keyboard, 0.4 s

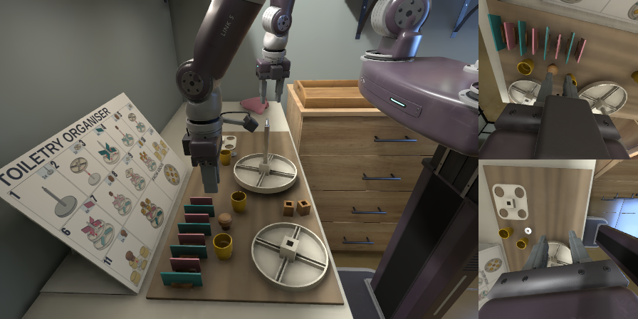R 98 241 773, -2 99 13, 98 -1 18, 42. L -66 317 419, 2 100 0, 4 0 100, 24. Base. Camera 449, -1 52 85, 100 2 0

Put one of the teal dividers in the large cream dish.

R> a13 w52 k7 e10 L> a26 f42 w22
